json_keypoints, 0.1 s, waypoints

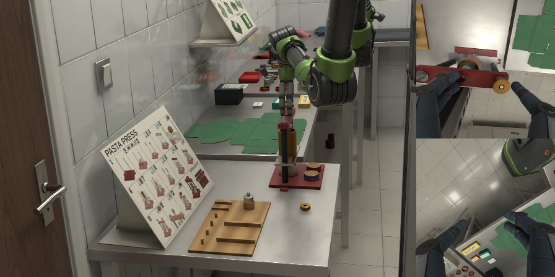R 62 -678 1110, 0 0 -100, 51 86 0, 64, tips 0 -41 145, 12 40 147, -12 40 147. L 286 -244 1007, 0 0 -100, 1 -100 0, 90, tips 0 54 146, 12 -53 147, -12 -53 146. Base. Camera 37 1556 1522, 26 -91 -32, -96 -26 -7
{"right": {"points": [61.2, -678.5, 1230.5, 40.2, -714.0, 1110.3, 83.1, -642.4, 1110.6], "thumb": [0.0, -40.9, 145.4], "index": [11.5, 39.7, 146.6], "middle": [-11.5, 39.7, 146.8]}, "left": {"points": [285.3, -243.4, 1126.9, 285.9, -298.9, 1007.1, 285.3, -188.9, 1006.6], "thumb": [0.0, 54.3, 145.5], "index": [11.5, -53.0, 146.9], "middle": [-11.5, -52.7, 146.4]}, "base": [0.0, 0.0, 0.000]}

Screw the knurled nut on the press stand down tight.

{"right": {"points": [61.8, -679.8, 1231.1, 40.5, -715.4, 1110.8, 83.7, -642.9, 1111.3], "thumb": [0.0, -41.0, 145.5], "index": [11.5, 40.3, 146.7], "middle": [-11.5, 40.2, 146.8]}, "left": {"points": [283.2, -254.5, 1126.9, 287.6, -298.5, 1007.0, 279.1, -211.2, 1006.7], "thumb": [0.0, 42.0, 145.5], "index": [11.5, -41.9, 146.9], "middle": [-11.5, -39.7, 146.3]}, "base": [-0.4, -0.1, 0.000]}
